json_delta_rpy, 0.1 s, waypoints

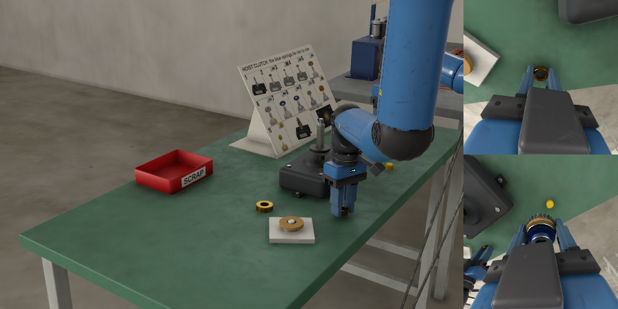R 508 -196 134, 0 0 -100, 1 -100 0, 57. L 370 76 21, 0 0 -100, 0 -100 0, 29. Base. Camera -533 915 650, 80 -47 -37, -51 -86 -1

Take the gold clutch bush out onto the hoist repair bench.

{"right": {"position": {"x": 0.1, "y": 0.1, "z": 2.0}, "rotation": {"roll": 0.1, "pitch": 0.0, "yaw": -0.4}, "grip": 0.51}, "left": {"position": {"x": -0.4, "y": 0.2, "z": -7.9}, "rotation": {"roll": 0.1, "pitch": -0.2, "yaw": 0.0}, "grip": 0.55}, "base": {"forward": 0.1, "left": 0.0, "turn_left": 0.0}}
